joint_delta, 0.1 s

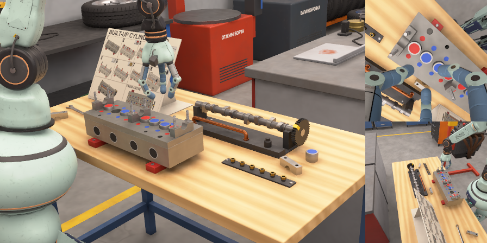R joints 47 4 124 8 45 -152, 241 -271 209, 0 -2 -100, -17 99 -2, 43, tips 0 -30 147, 25 15 147, -25 15 147. Torso joints 267. Base. Camera -647 -1248 655, 65 66 -38, 69 -72 -6

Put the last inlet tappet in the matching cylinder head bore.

R502501499501500497501t500500500i500500500m500500500 B499499501
